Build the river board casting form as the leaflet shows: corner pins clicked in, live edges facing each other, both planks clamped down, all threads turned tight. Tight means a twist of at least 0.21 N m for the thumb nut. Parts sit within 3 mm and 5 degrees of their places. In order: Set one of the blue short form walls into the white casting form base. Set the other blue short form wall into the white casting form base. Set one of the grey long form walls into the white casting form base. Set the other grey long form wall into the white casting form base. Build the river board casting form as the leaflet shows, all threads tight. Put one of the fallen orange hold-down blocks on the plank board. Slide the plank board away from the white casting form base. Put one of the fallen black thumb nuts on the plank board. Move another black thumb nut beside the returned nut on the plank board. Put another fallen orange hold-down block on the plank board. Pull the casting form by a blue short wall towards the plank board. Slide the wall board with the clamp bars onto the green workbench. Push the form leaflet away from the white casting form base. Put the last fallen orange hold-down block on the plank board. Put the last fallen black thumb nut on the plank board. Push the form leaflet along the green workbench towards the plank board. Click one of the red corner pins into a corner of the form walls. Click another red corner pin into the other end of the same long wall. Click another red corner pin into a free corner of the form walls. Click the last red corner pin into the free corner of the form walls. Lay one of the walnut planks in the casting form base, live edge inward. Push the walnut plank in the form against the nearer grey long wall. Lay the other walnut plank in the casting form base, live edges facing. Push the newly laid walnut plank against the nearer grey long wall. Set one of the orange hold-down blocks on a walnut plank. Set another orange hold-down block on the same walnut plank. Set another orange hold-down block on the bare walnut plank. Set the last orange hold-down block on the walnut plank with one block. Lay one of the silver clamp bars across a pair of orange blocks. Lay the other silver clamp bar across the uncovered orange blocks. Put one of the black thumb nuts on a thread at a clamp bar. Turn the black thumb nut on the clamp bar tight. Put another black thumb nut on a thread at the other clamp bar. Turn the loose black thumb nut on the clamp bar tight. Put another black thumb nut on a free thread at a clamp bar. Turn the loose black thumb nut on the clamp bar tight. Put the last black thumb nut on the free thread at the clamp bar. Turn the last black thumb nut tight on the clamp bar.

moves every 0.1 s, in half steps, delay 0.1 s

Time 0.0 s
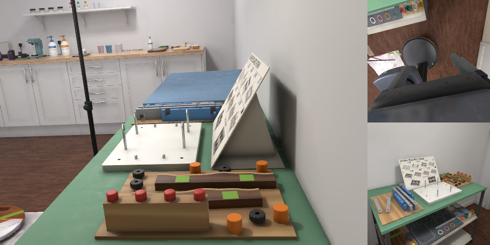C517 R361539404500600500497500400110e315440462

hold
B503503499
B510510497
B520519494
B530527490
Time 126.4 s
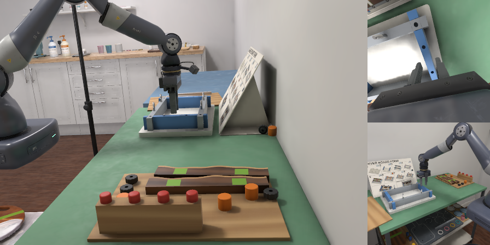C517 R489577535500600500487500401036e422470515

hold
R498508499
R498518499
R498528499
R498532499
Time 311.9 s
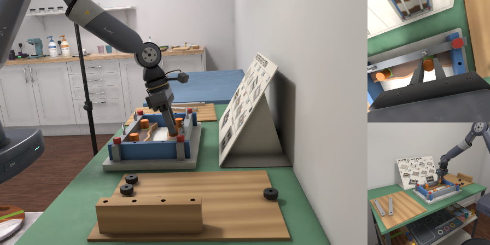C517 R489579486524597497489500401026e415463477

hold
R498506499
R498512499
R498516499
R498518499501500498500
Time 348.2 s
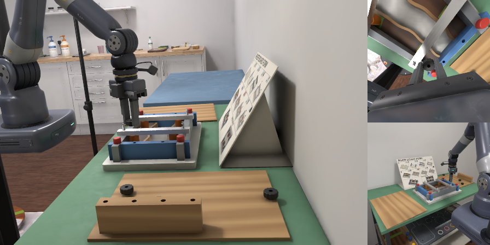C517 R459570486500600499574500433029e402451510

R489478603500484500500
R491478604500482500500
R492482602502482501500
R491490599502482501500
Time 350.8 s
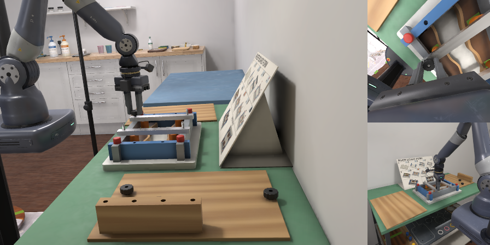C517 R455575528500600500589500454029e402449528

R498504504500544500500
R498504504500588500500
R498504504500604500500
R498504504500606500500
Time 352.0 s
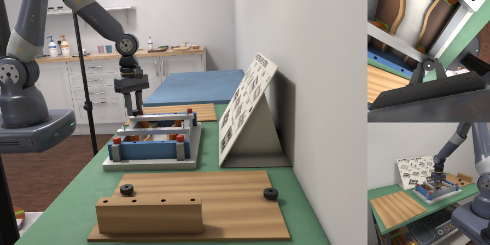C517 R455575527499600500420499440029e402449528

R497504505500606500500
R497504505500608500500
R499504506500608500500
R500504504500608500500
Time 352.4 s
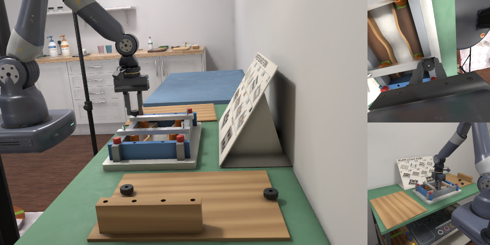C517 R455575527500600500401500515029e402449528

R500504504500608500500
R500504504500606500500
R500504504500606500500
R500504504500598500500
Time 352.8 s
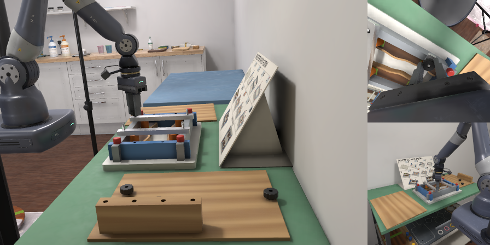C517 R455575527499600500443500582029e402449528

R500504504500560500500
R500504504500524500500
hold
hold
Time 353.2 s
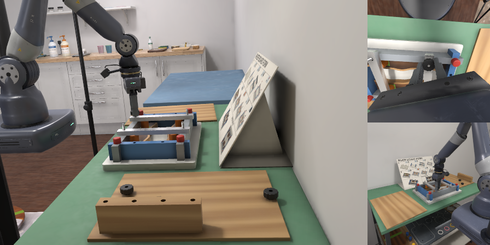C517 R455575528499600500476500597029e403449528

R500504504500454500510
R500504504500408500507
R498502504500390500500
R497498501500392500500
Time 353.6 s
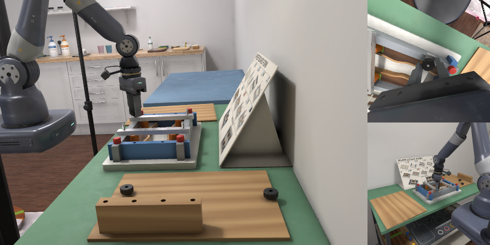C517 R456576528499600500437500578036e403450528

R497498501500390500500
R499500502500390500500
R498500504500388500500
R498500504500390500500
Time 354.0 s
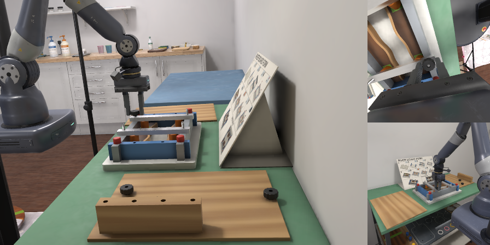C517 R455575528499600500400499505036e403449528

R497500501500390500500
R497500501500390500500
R499500502500390500500
R499500502500390500500
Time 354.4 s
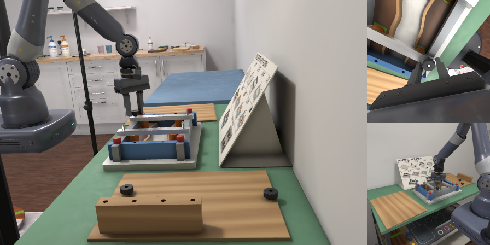C517 R455575528499600500429499429036e403449528

R499500502500390500500
R499500502500390500500
R498500504500390500500
R498500504500390500500
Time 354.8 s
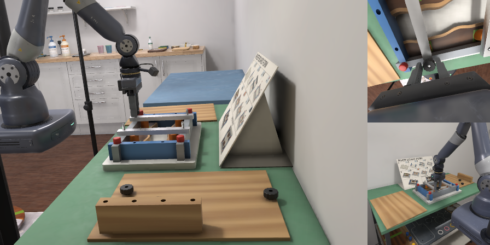C517 R456575528499600500504500400036e403449528

R497500501500390500500
R497500501500390500500
R499500502500390500500
R498500504500392500500
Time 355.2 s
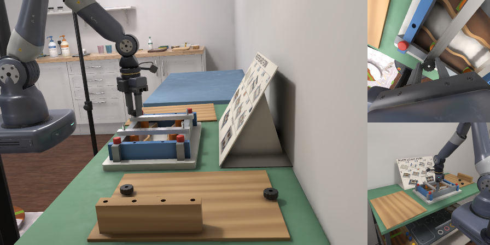C517 R455575528499600500578500437036e403449528

R498500504500390500500
R498500504500390500500
R499500502501390498500
R497500501501388498500
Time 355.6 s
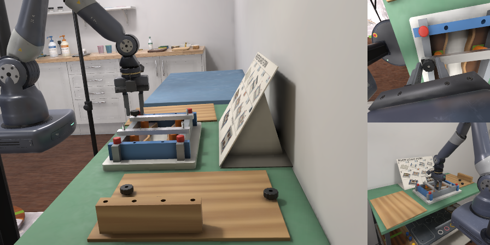C517 R455575528499600500599501515036e403449528

R497500501500390500500
R499500502498390499500
R498500504498392499500
R498500504500398500500
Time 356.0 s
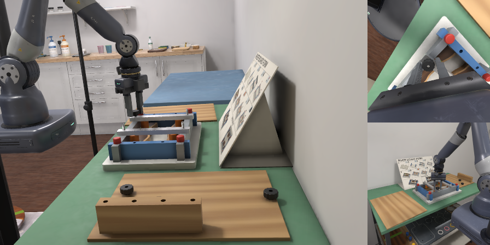C517 R455575528500600500556500583036e403449528

R499500502500436500500
R497500501500478500500
hold
hold
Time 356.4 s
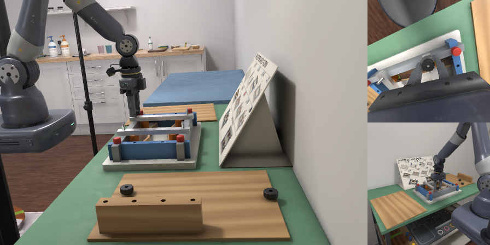C517 R455575528499600500519500598036e403449528

R499500502500548500486
R499500502500594500500
R499502502500608500500
R498502504500610500500
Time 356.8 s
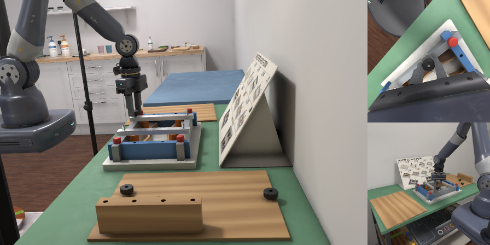C517 R455575527499600500561500580029e403449528

R498502504500610500500
R498502504500610500500
R500502504500610500500
R500502504500610500500
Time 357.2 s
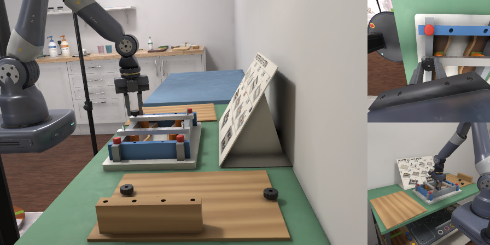C517 R455575527500600500598500519029e403449528

R500502504500612500500
R500502504500612500500
R500502504500610500500
R500502504500612500500
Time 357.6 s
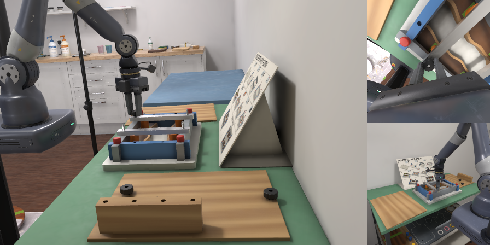C517 R455575527500600500580500441029e403449528

R500502504500612500500
R500502504500608500500
R500502504500612500500
R500502504500610500500
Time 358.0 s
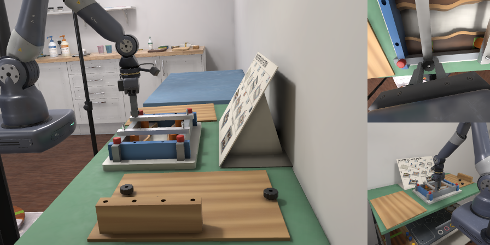C517 R455575528499600499499499400029e403449528

R500502504500608500500
R500502504500610500500
R498502504500610500500
R498502504500612500500
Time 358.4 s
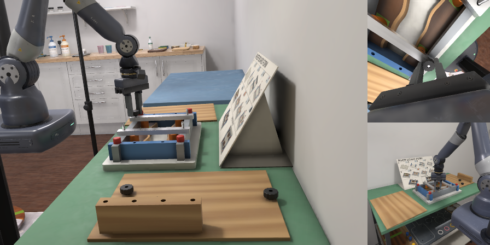C517 R455575528499600500433499426029e403449528

R498502504500610500500
R498502504500610500500
R498502504500612500500
R498502504500612500500
